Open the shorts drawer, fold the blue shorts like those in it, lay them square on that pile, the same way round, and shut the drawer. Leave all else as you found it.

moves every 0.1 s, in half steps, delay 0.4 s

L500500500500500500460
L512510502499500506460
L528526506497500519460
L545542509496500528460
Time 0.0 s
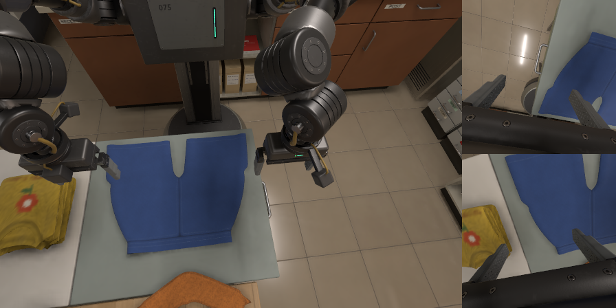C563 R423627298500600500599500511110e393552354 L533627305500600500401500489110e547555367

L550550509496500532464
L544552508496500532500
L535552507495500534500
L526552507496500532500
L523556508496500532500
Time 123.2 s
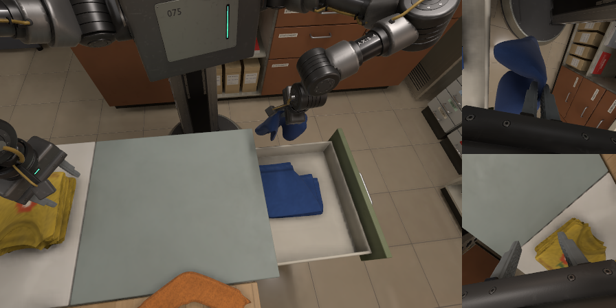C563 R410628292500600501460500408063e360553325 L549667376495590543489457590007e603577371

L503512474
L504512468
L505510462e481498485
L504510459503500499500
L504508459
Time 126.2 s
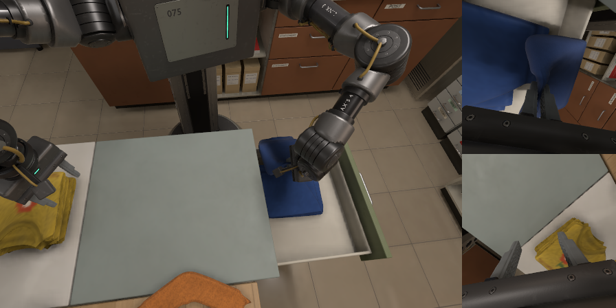C563 R410628292500600501460500408063e360553325 L554684336495591542489458590007e582587353

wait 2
L499500502
L500500500e498492499
L501508494
L500514487
L501522482
L502522479
L503520477
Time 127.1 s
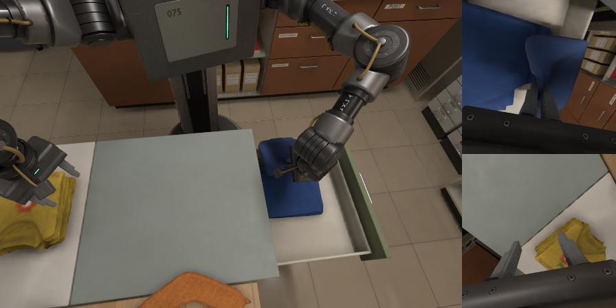C563 R410628292500600501460500408063e360553325 L554684335495591542489458590007e582587353

L502518476
L502518476
L503518477497502501500
L504518475496502500500
L504516475494502499500
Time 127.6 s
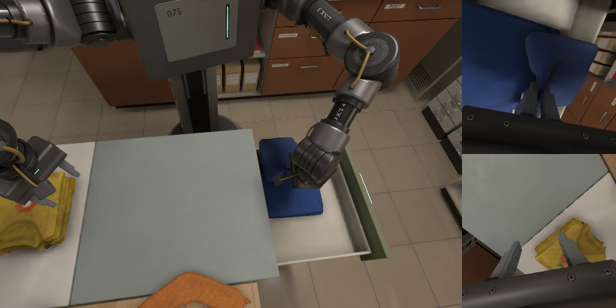C563 R410628292500600501460500408063e360553325 L555688331495591542489458590007e577590351

L503516474494500499500
L504516472494500499500
L502516471494500499500
L503514470492500498500
L505512471491500500500
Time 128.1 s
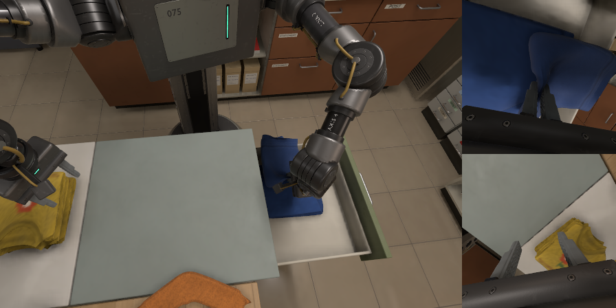C563 R410628292500600501460500408063e360553325 L556693325496592540490460591007e572594348

L505512471491500500500
L504510472493500501500
L503510470494500499500
L504510468492500498500
L505510466492500498500
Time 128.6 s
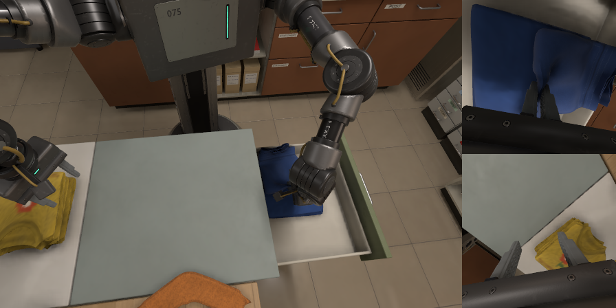C563 R410628292500600501460500408063e360553325 L556696318496594535489465593007e568597347

L505510466491500500500
L505510466491500500500
L504510475e490518497
hold
hold
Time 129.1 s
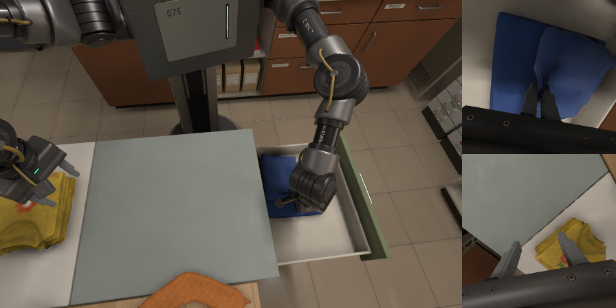C563 R410628292500600500460500408063e360553325 L557698312496595531489469594008e563600345

hold
hold
hold
hold
hold
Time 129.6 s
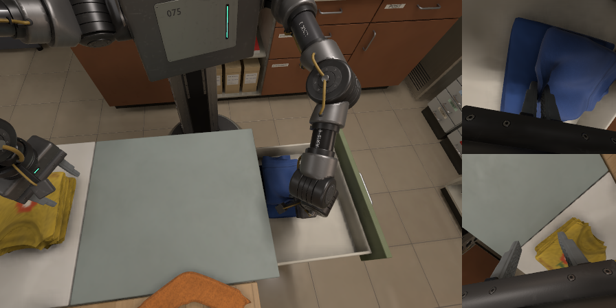C563 R410628292500600500460500408063e360553325 L557698308496596528489471595008e561602345

hold
L503502495496500500500
L504496493
L505494491494500499500
L503494490
L501496489496500498500
L499498488496500498500
L501502485496500500500
L502502483496500500500
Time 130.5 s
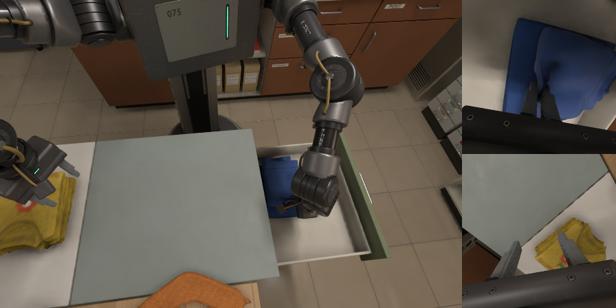C563 R410628292500600501460500408063e360553325 L558697308497596526489473596007e563601345

L504502480496500500500
L504502480
L503502486
hold
hold
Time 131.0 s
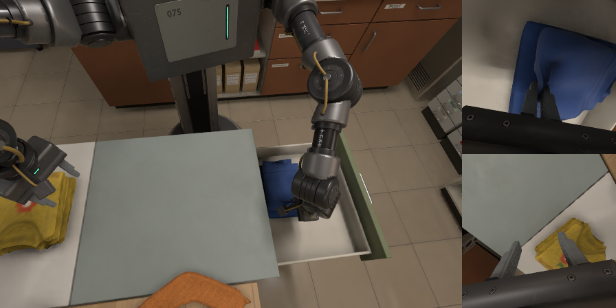C563 R410628292500600501460500408063e360553325 L558697304497597524489476596007e561601345

hold
hold
L500498496500500500535
L500496491
L500494491
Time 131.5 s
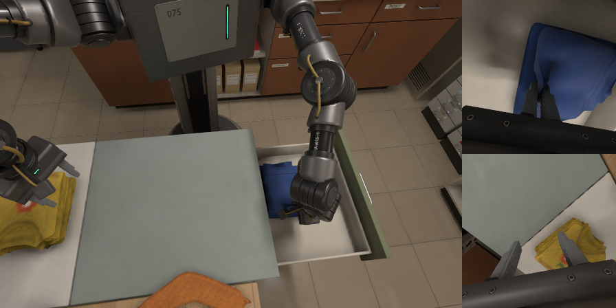C563 R410628292500600501460500408063e360553325 L558697302498597523489477597007e558602344

L500494491
L501492494
L501492494
hold
hold
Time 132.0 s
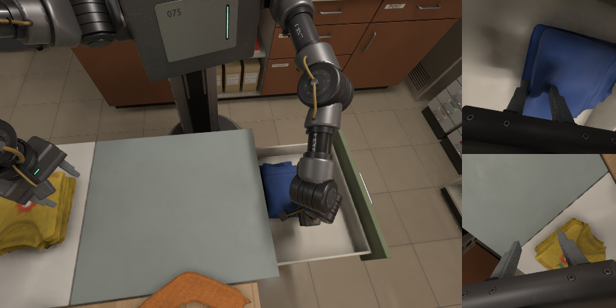C563 R410628292500600501460500408063e360553325 L558696301497597523489477597042e556603344

hold
L501476498496500500500
L502452496491500500500
L507434495489498499500
L509440500489498499500
L516446509489498499500
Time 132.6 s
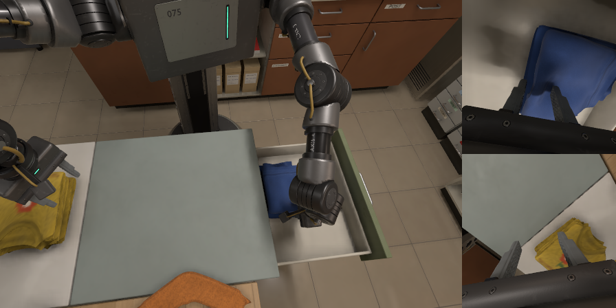C563 R410628292500600501460500408063e360553325 L559695300498597523489477597042e555603343

L523450517491498500500
L533452527491498500500
L543454534491498500500
L547460539492496498500
L549466540492496498500
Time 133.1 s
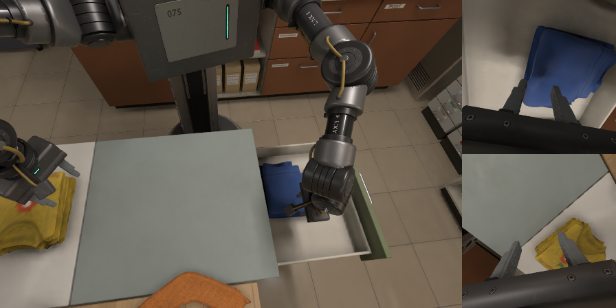C563 R410628292500600501460500408063e360553325 L560683300498599515488485598042e567590347

L546470536493496501500e566468547
L547474535494496503500
L546476532494496506500
L547480535494496506500
L550480534493496508500
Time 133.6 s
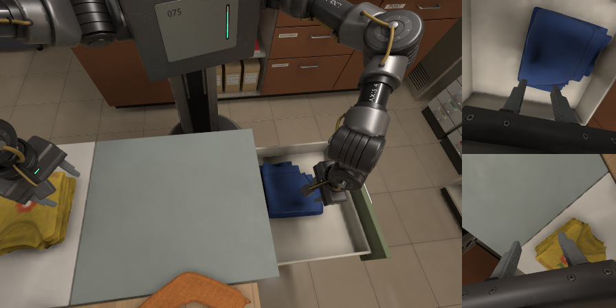C563 R410628292500600501460500408063e360553325 L571672308500600507485493599042e589579359

L553482533494496506500
L554486534494496506500
L552490530494496506500
L536494522
hold
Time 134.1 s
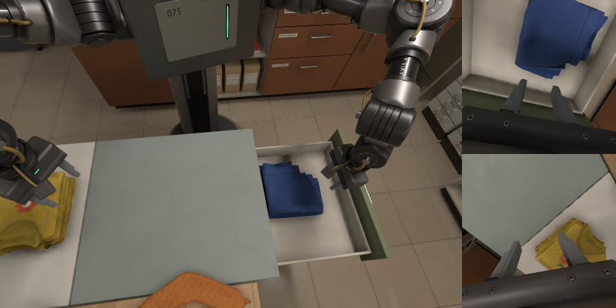C563 R410628292500600501460500408063e360553325 L582667316495600502482497598042e603576371

hold
hold
hold
L482490508501486498540
L462480516502472496540
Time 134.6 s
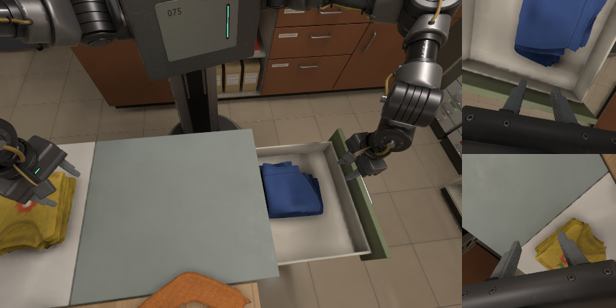C563 R411628292500600501460500408063e360553325 L590665321491600498480500598042e609575378

L448474520502462496540e496482503
L447474519502460496540
L448476517502460496531
L450478516502462496500e486476492
L453484520505462496500e481468490
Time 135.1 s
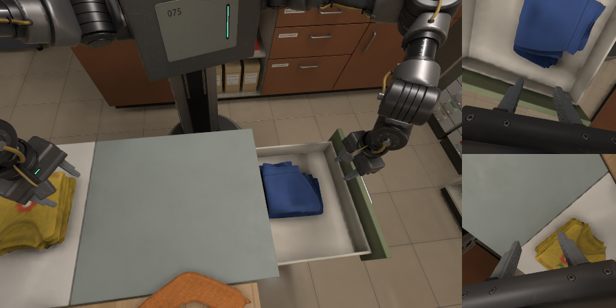C563 R411628292500600501460500408063e360553325 L587664322492600499472499596059e609575379

L451484519505462496500e478472486
L451486519505462496500e481482485
L452488517502460496500e482492483
L455494516502460496500e479484484
L453498516501462498500e476478485
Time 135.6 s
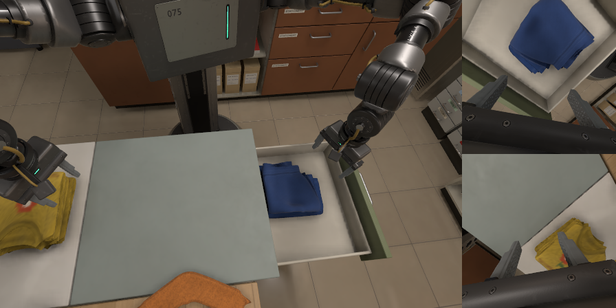C563 R410628292500600501460500408063e360553325 L575659326497600498444500583105e607569378

L452500517501462498500e476484482
L452498517502462501500e481492485
L455500516502460501500
L457500516499460502500
L457500516500462500500
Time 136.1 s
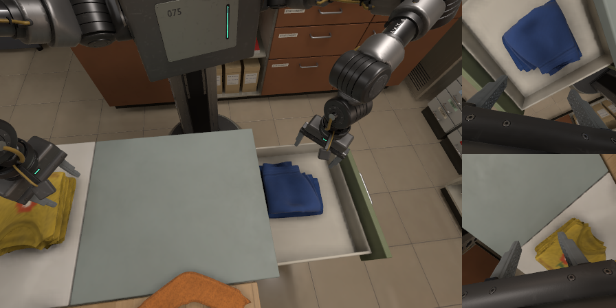C563 R410628292500600501460500408063e360553325 L563656331500600500419500558105e600564373

L456500515500462500500
L457500513502462501500
L458500514500460500500
L460500515500462500500
L463500514500464500500
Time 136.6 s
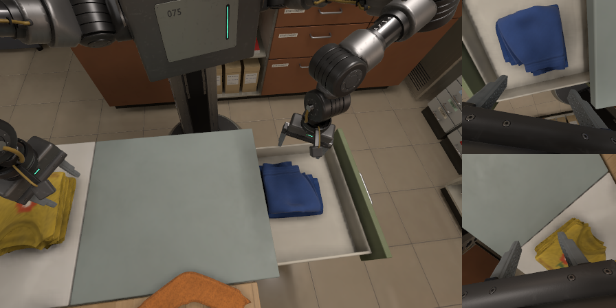C563 R410628292500600501460500408063e360553325 L552656334500600500405500530105e596565369

L475500509500476500500
hold
L497500501
hold
hold
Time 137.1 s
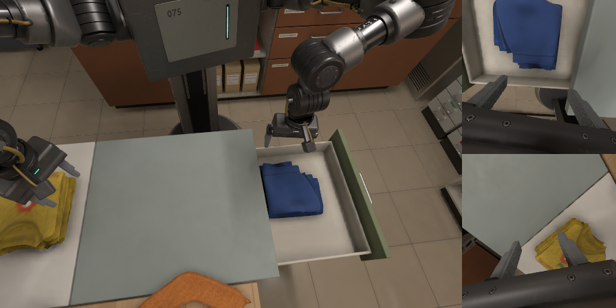C563 R410628292500600501460500408063e360553325 L544656337500600500400500502105e593565366

L509508480499502502460
L517514459499504502460e500510496
L523522444502506501460e494512490
L523524444500508500460
L520526447500508500460
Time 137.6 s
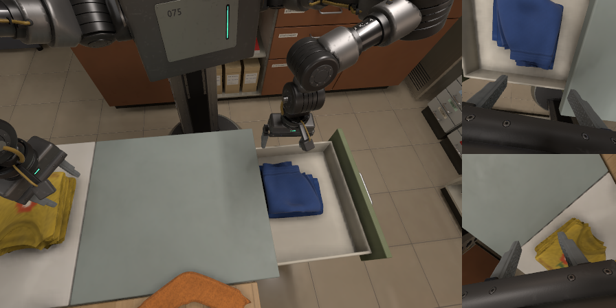C563 R410628292500600501460500408063e360553325 L542656338501600500400501497105e592565365

L518526450498508499461
L518530453500508500500
L518532453499508502500
L518534455499506502500
L517534457498506499500
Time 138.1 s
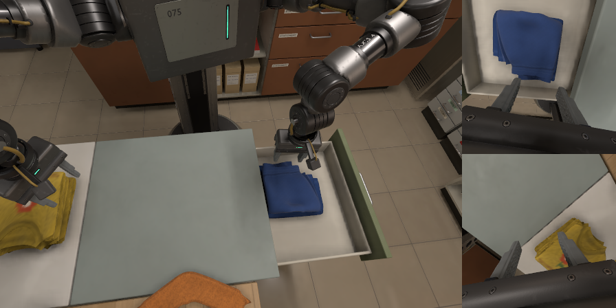C563 R410628292500600501460500408063e360553325 L547662325500600500400500503048e590570362

L514536457498506499500
L512536461498506499500
L514540462500504500500
L513544464500504500500
L512548465500504500500e476532480
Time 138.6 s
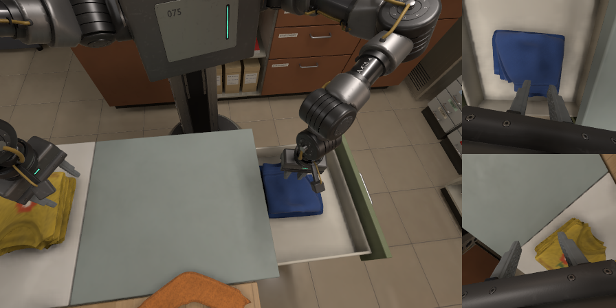C563 R410628292500600501460500408063e360553325 L551669315499600500400499508030e586576358

L511550467498504499500e477530483
L510550469498504499500
L508550473498504499500
L506534481
hold
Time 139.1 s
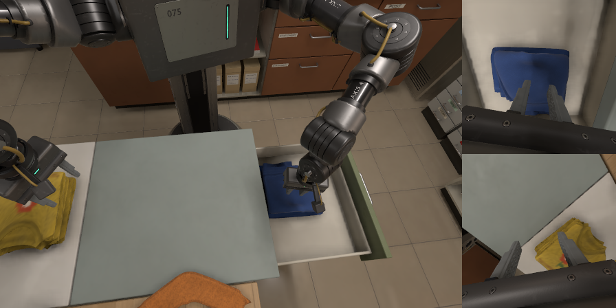C563 R410628292500600501460500408063e360553325 L554678307499600501401499512030e583583354

L501502498
hold
hold
L500506500
L500514500
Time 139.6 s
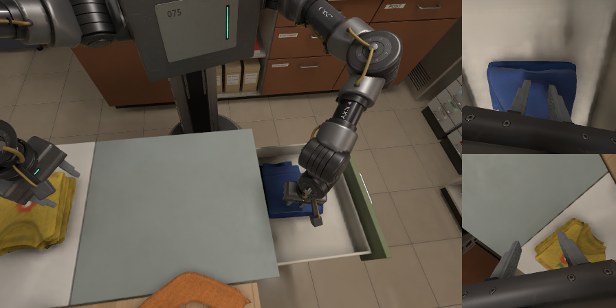C563 R410628292500600501460500408063e360553325 L555688301499600500401499514030e578589351

L500524500
L500526500
L500526500
L500522500
L499518502
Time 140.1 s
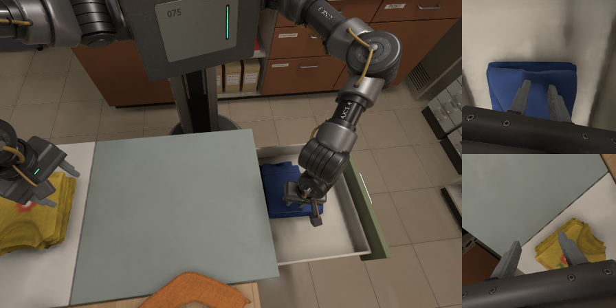C563 R410628292500600501460500408063e360553325 L555689301500600500401500514030e578591351

L502512501
L502508501
L502506501
L500506500
L500506500
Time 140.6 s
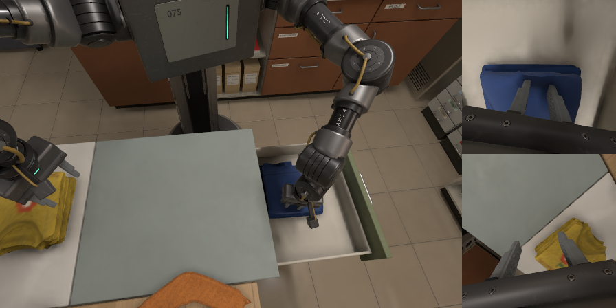C563 R410628292500600501460500408063e360553325 L555694301500600500401499514030e577594350

hold
hold
L500504500
hold
hold
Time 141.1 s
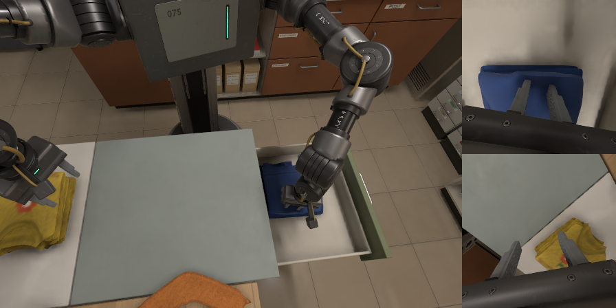C563 R410628292500600501460500408063e360553325 L555696301500600500401500514030e577595350

L502504501
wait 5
L500474500
L500446500
L502426501500498500500
L503426504501498503500
L512430511501494503500
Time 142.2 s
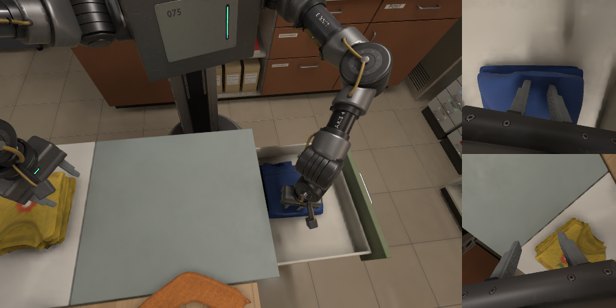C563 R410628292500600501460500408063e360553325 L555696301499600500401499514030e577596350

L524432515500492504500
L538436523500490504500e544450533
L548436528500492504500
L554444534501492503500
L556448535501490503500
